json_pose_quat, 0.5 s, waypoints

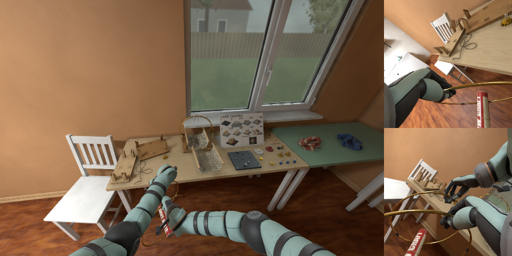R 453 149 874, 24 34 -91, 88 32 35, 0, tips 11 48 99, 17 35 102, 3 37 104. L 538 191 885, 1 -7 -100, -28 -96 7, 0, tips 10 -43 102, 18 -40 104, 3 -44 106. Base. Head 0 32. Camera 86 1 1580, 84 0 -54, 0 -100 0
{"right": {"position": [0.453, 0.149, 0.874], "rotation": [0.006, 0.543, 0.812, 0.214], "gripper": 0.000, "thumb": [0.011, 0.048, 0.099], "index": [0.017, 0.035, 0.102], "middle": [0.003, 0.037, 0.104]}, "left": {"position": [0.538, 0.191, 0.885], "rotation": [0.037, 0.989, -0.141, 0.009], "gripper": 0.000, "thumb": [0.010, -0.043, 0.102], "index": [0.018, -0.040, 0.104], "middle": [0.003, -0.044, 0.106]}, "base": [0.000, 0.000, 0.000], "head": [0.000, 0.559]}

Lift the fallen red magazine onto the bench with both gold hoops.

{"right": {"position": [0.467, 0.175, 1.004], "rotation": [0.006, 0.469, 0.822, 0.322], "thumb": [0.016, 0.060, 0.092], "index": [0.016, 0.025, 0.097], "middle": [0.004, 0.031, 0.100]}, "left": {"position": [0.543, 0.225, 1.012], "rotation": [0.031, 0.997, -0.076, 0.014], "thumb": [0.010, -0.053, 0.098], "index": [0.017, -0.035, 0.102], "middle": [0.004, -0.037, 0.103]}, "head": [0.002, 0.561]}
